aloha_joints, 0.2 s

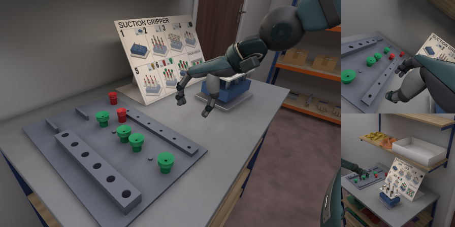R joints -18 -6 135 8 15, 471 160 121, 7 19 -98, 99 11 9, 54, tips 15 12 125, 24 81 126, 6 81 125. Torso joints 480. Base. Camera 224 507 365, 57 -62 -54, -71 -70 5
[-0.318, -0.104, 2.349, 0.143, 0.264, 0.56, 0.015, 0.012, 0.125, 0.024, 0.081, 0.126, 0.006, 0.081, 0.125, 0.480, 0.000, 0.000, 0.000]

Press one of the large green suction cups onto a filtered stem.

[-0.402, -0.061, 2.315, 0.167, 0.179, 0.57, 0.015, 0.012, 0.125, 0.023, 0.081, 0.126, 0.007, 0.082, 0.126, 0.480, 0.000, 0.000, 0.000]
